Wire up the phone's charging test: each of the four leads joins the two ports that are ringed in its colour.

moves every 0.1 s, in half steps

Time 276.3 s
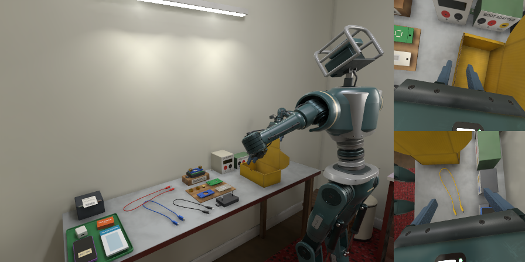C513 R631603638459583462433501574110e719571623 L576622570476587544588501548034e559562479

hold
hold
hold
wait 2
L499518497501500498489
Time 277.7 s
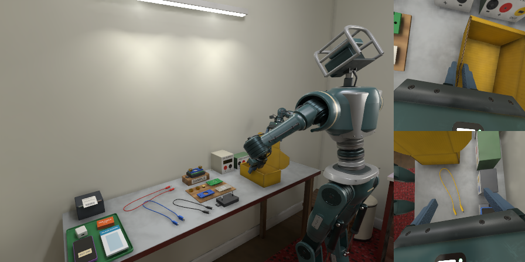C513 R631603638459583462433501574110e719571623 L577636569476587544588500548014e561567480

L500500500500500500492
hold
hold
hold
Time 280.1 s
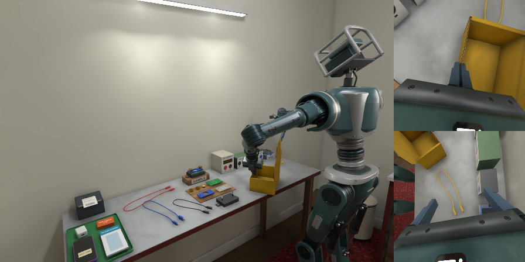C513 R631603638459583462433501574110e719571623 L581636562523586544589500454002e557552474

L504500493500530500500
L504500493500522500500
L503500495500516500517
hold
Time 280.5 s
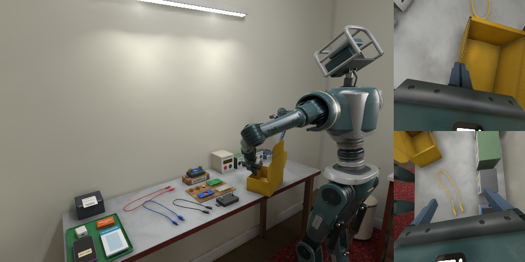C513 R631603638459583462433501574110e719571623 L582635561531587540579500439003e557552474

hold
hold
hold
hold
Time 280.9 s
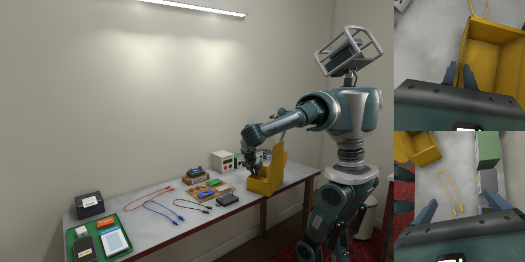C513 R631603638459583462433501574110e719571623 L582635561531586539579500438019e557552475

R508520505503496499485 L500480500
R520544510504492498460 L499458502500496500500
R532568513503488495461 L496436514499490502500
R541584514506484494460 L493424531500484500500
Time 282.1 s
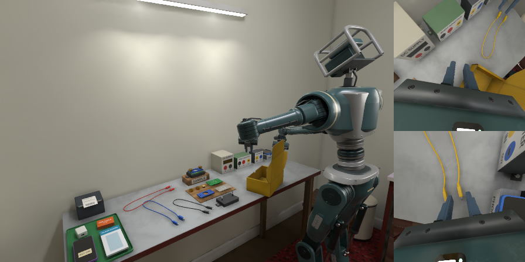C513 R645643643472588462420500560031e717579618 L577606582516587547594500467019e554548484

L500500500
hold
R500500500500498500500
hold
R500498500500500500500
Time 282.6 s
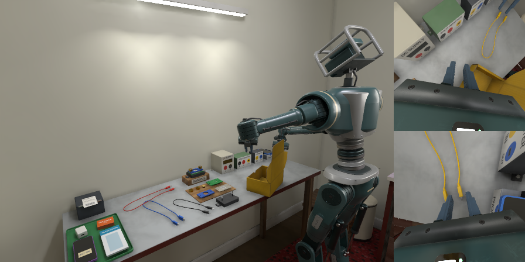C513 R645643643472588462419500559031e717579618 L577606582516587547594500467019e554548484

hold
R500500500
R500502500500500500493
R499504502
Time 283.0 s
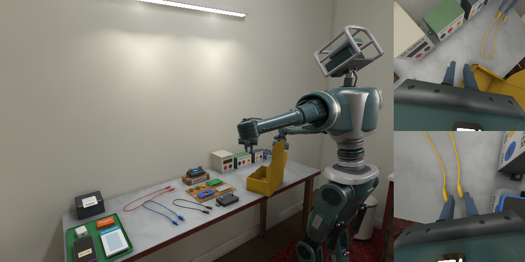C513 R645643643472588462419500559024e717579618 L577606582517587547594500467019e554548484

R499508502500498500497
R498510503
R499510502
R500510500
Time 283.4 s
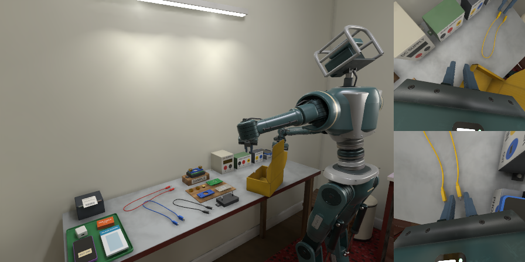C513 R644645644472588462419500559021e715579618 L577606582517587547594500467019e554548484

R500510500
R500510500
R500510500
R500510500
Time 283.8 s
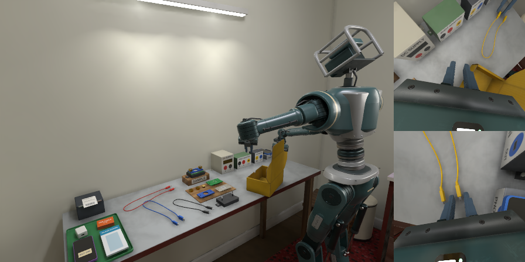C513 R644647644472588462419500559021e714579617 L577606582516587547594500467019e554548484

R500510500
R500510500
R500500500
hold
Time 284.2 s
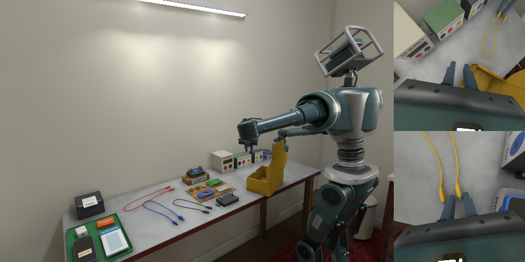C513 R644648644472588462419500559021e714579617 L577606582516587547594500467019e554548484

hold
hold
hold
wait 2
R500498500500500500479
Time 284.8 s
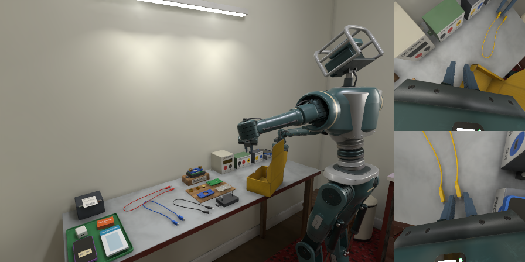C513 R644648644472588462419500559021e714579617 L577606582517587547594500467019e554548484

hold
hold
hold
hold
hold
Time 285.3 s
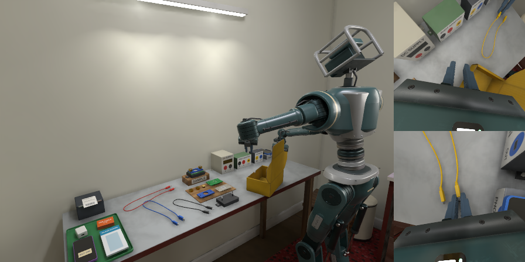C513 R644647644472588462419500559008e714579617 L577606582517587547594500467019e554548484

R498480499504500505500 L523498509498504492503
R499456497508498510500 L549496519494506482505
R504436486511498516500 L573494531490510475500
R505424470515498521500 L590492537487512468504
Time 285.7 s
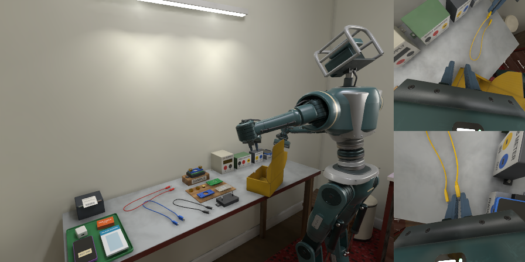C513 R645637642465588468419488558008e724579618 L589605587532586541591484462028e553551491

R508426453518498528500 L598492540486512465500
R510430438522498533500 L600492541486512465503
R512432427524498534500 L604490541484514464500
R512430420525498536500e598502464 L607490543481514462503
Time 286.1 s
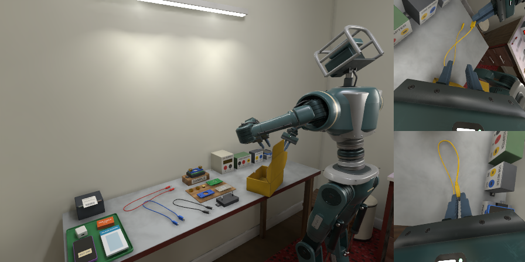C513 R647621628445582484425460552008e746580614 L611603596558577526579456457034e556558508

R512434423525498536500e588500460 L609492544479514461500
R511440429522498533500 L609492544481514462500
R508450446516498527500 L602494540482512468500
R505464461512498519500 L593502532482510472500
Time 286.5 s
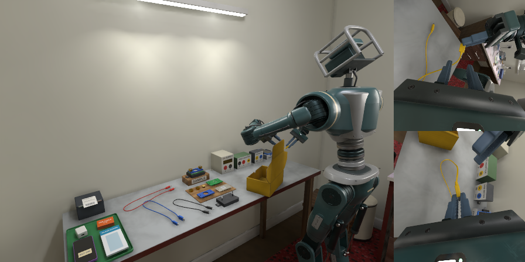C513 R650609615428570495436437544008e763579607 L634602606578562509559431458034e566566528

R504482479505498510500 L570510520487506480500
R501494491 L546516510493504489503
R498498499500500500500 L524514503
hold
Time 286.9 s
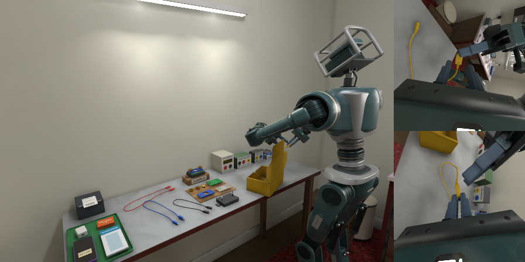C513 R650608613426568496437434542008e765578605 L643604608583556504552425461037e573570535

R500502500
hold
hold
L514514500497498501490
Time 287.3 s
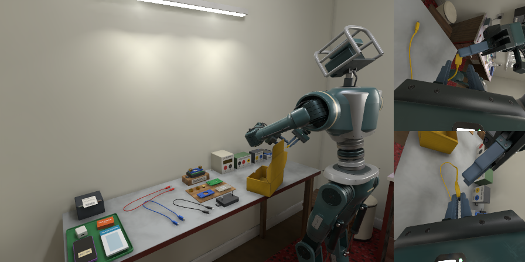C513 R650608613427568496437434542008e765578605 L643605608583556504553425461037e573570535

L527526498496496502488
L529524499
L519514500
L510508499
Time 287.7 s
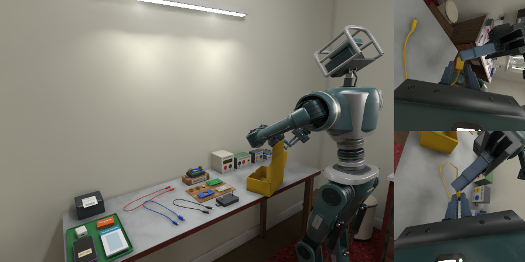C513 R650608613427568496437434542008e765578605 L648609607582557504554425463025e576572536

hold
hold
L500500500500500500474
hold
hold
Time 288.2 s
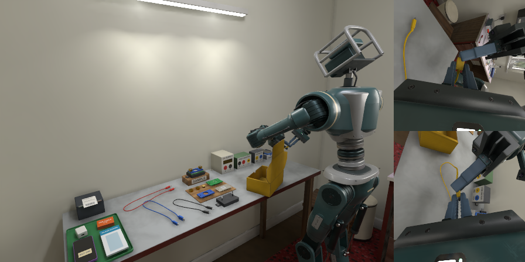C513 R650608613427568496437434542008e765578605 L648609608582557504554425463016e576573536

hold
R500500500500500500513
hold
hold
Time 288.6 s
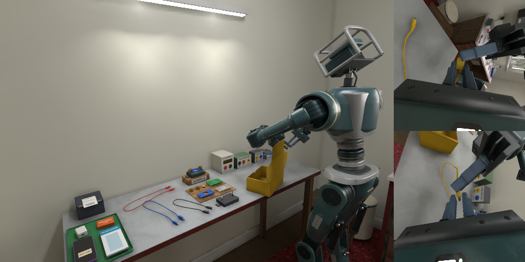C513 R650608613427568496437435542019e765578605 L649609607582557504554425463016e576573536

hold
R500498500500500500514
R507492500
R515486502500500500518
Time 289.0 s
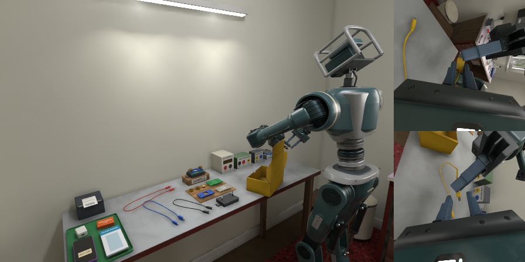C513 R651607613427568496437435542035e765578605 L649609608582557504554425463016e576573536

R518484502
R518484502
R512490500
hold
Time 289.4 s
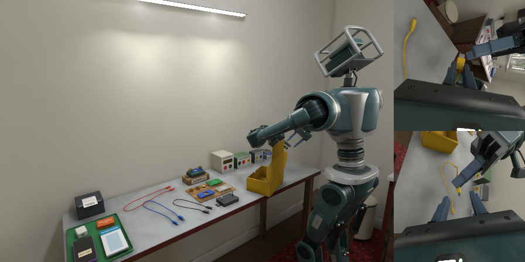C513 R654604613427568496437435542048e769574606 L649609607582557504554425463016e576573536

hold
hold
R517490503497500493494 L492480509504492505500e485482498
R531486510492502486483 L484460518507480511500e472466492
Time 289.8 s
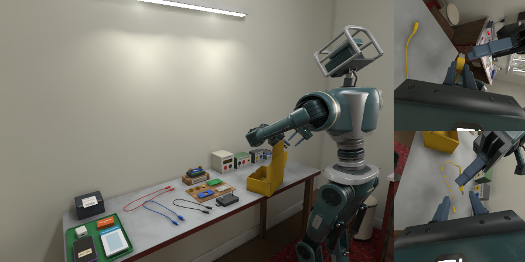C513 R657603614429570495435437543041e770573606 L647606609580559509558427464016e574571536

R521518527485502474500 L476448527509470520500
R503558544478502463493 L469444530511464523500
R489578559476502459500 L462452531511460528500
R483584569476502459500 L457468527508458529500
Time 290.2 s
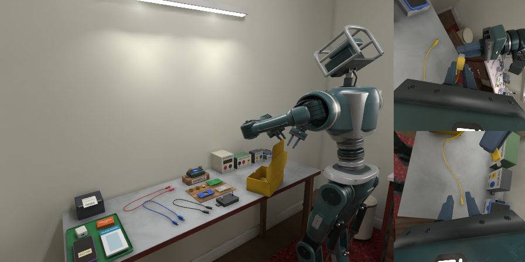C513 R657615624449585483423464553029e759575612 L640596615561571534579443478016e567560534

R481584573477502462500 L454494521505458529500
R482582571480502464500 L451524514505458529500
R487584555484502469500 L452554505503462525500
R491582537487502475500 L455572496501468522500
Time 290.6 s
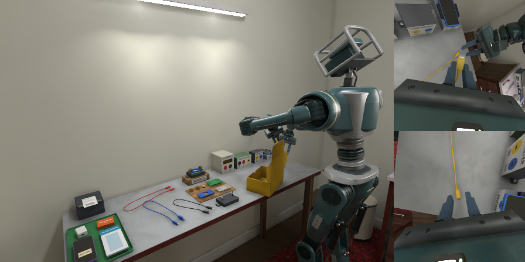C513 R653633637471591469418493556029e737578618 L630603617533580550592460502016e564555532

R497568520493502484500 L466566493499478516500
R500548507496500491500 L480546495499488509500
R501524503500500496500 L490524496500494504500
R502508501
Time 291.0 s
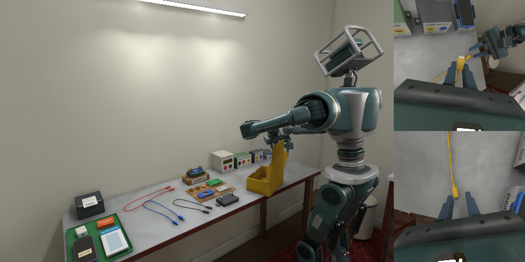C513 R652642639477591467418500557029e728580618 L626612616524582553594466510016e565560531

hold
hold
hold
R500502500
R503504499
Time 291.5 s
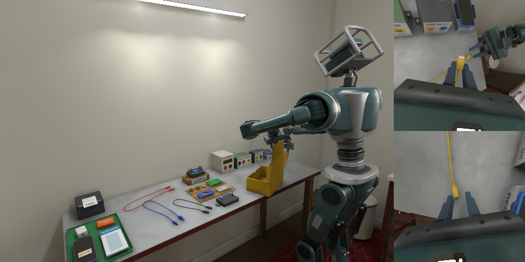C513 R653642639477592467418500557029e728580618 L626612616524582553594466510016e565560531

R505508496500500500497
R507510497500500500497
R507510497
R507508497
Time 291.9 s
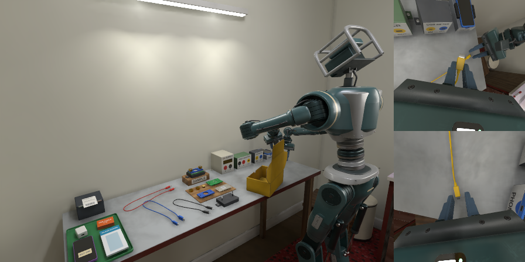C513 R654644638477592467418500557026e729580617 L626612616524582553594466510016e565560531

R505508496
R505510496
R504512498
R503510499
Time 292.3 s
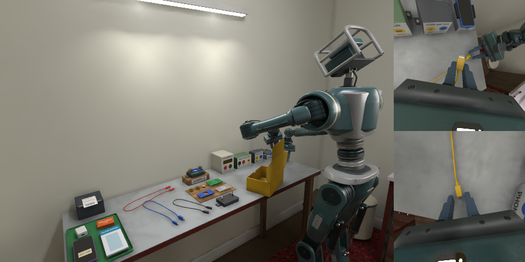C513 R655647637477592467418500557026e730581616 L626612616524582553594466510016e565560531

R501510498
R500512500
R500512500
R500500500
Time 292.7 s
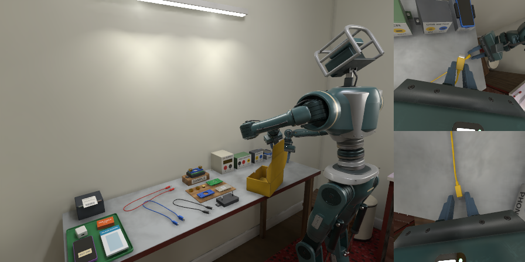C513 R655648637477591467418499557026e730581616 L626611616524582553594466510016e565560531

hold
hold
hold
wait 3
R500498500500502500474
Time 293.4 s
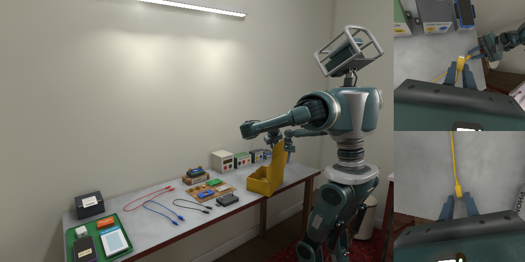C513 R655648637477592467418500557026e730581616 L626612616524582553594466510016e565560531

hold
hold
hold
hold
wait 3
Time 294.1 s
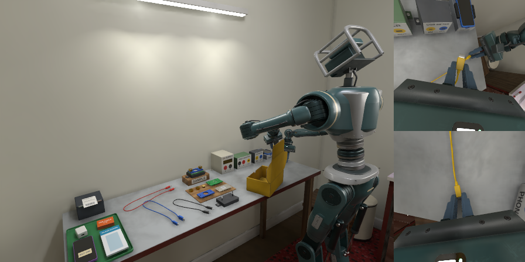C513 R655648637477592467418500558012e730581616 L626612616524582553594466510016e565560531

R500500500500500500515 L478514501499492506500
R502496501 L455532500497482512500
R502476504500502500500 L433548501496474518500
R507450507500508500500 L416558502495468523500
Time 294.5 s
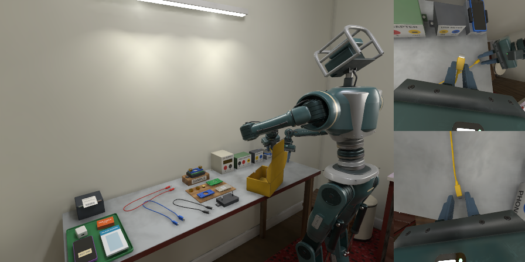C513 R655645638476592467419500558027e731581617 L617618616511584553594474522016e565562530

R525426516497514501500 L405566502491464525500
R544412525497520501500 L402570503490462527500
R553404533499524502500 L418568508491466523500e522518521
R555402532499526502500 L436564512491472518500e525516527
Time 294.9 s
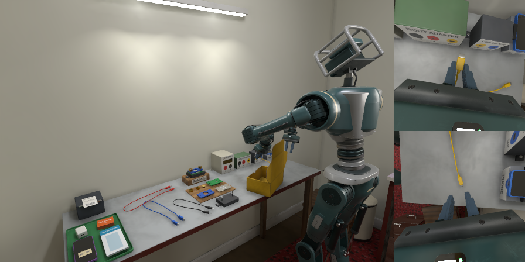C513 R664627643471591471428499569027e743574619 L597633617482587546588493547016e569566531

R552408530497524501500 L460552515493482512500
R546416528497520501500 L480538513496490507500
R536436522499516502500 L494518510
R524458515499510502500
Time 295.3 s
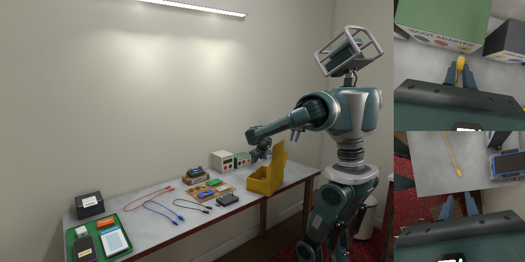C513 R674609649466591475439499580027e754566620 L591641620472587541583501555016e573569536

R512480507498504499500
hold
R500500500500500500500
hold
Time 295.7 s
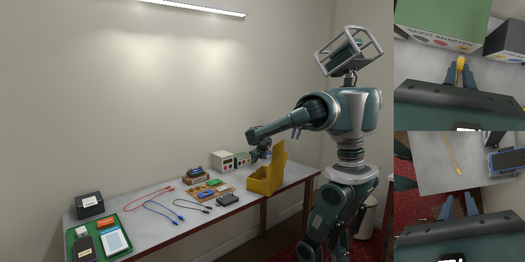C513 R676606650466591475441500581027e755565620 L591641620472587541583500555016e573569536

hold
hold
L497500501
L495500504
L495498508499500497500
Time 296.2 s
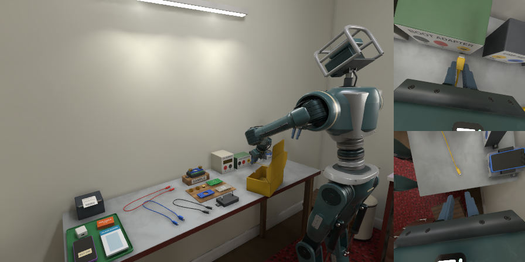C513 R676606650466591475441500581027e756565620 L591641620472587541583500555016e573569536

L494498510
L494498510
L495500508
L495500508
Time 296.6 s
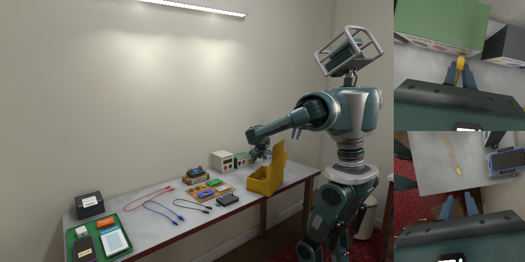C513 R676606650466591475441500581027e755565620 L590641623474587541583499555016e574569537

L495500508
L495500508
L492500509
L490500513
